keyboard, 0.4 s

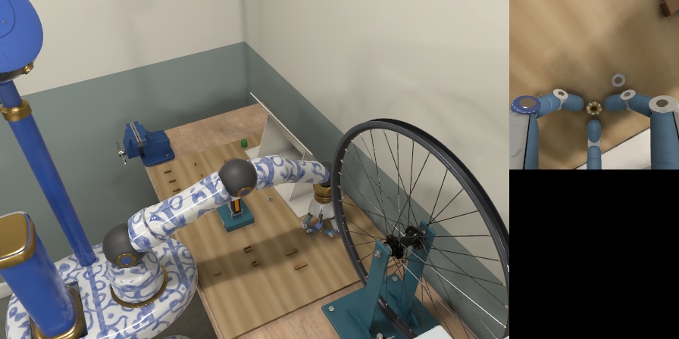R 173 1128 970, 0 100 0, -71 0 70, 32, tips 0 -24 133, 21 12 133, -21 12 133. Base. Camera 1140, -3 66 75, 100 4 0

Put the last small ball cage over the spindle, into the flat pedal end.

> a1 f1 x10 thumb 0 5 0 index -4 -3 0 middle 4 -3 0
